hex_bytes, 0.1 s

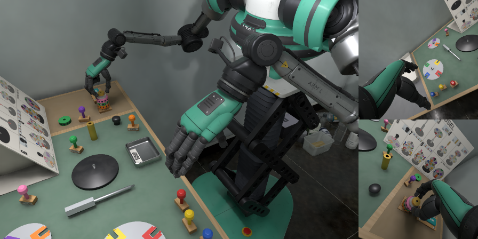R -326 556 928, 0 100 -1, -87 0 -50, 31, tips 15 24 124, 24 69 125, 7 70 125, -10 41 61, -22 40 55. L 28 371 381, 0 100 0, 89 0 46, 96, tips 15 12 123, 21 -106 124, 4 -106 125, -12 -107 122, -28 -104 102. Base. Camera 640, -1 60 80, 100 2 0

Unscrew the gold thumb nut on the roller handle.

7F27FB7F77F9813AC6AD28008008008008008008008008008007FA80C800800800800800800800800800000800800800800800800800800800800800800800800800800800800
